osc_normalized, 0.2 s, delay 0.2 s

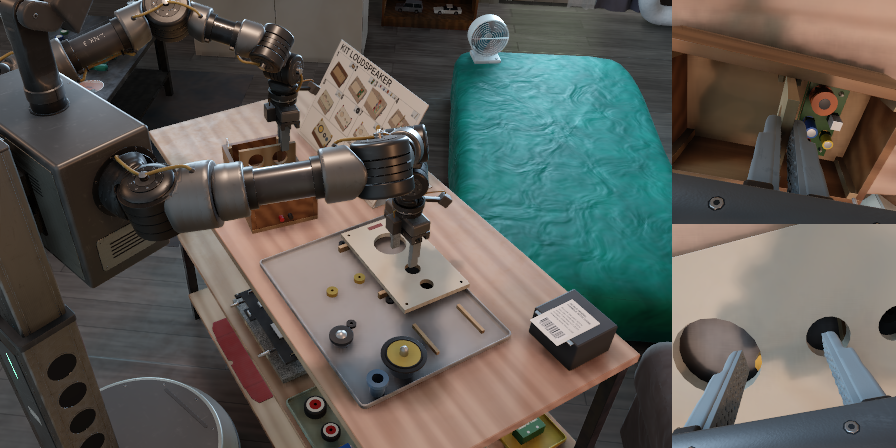R 560 -424 850, 0 0 -100, -33 -95 0, 62. L 584 -19 946, -4 1 -100, -45 -89 0, 7. Base. Camera -399 -1089 1892, 57 52 -64, 68 -74 1

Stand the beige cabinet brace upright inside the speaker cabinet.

[0.000, 0.000, 0.000, 0.000, 0.000, 0.000, -0.12, -0.003, 0.000, -0.011, -0.001, -0.007, 0.000, 1.00, 0.000, 0.000, 0.000]
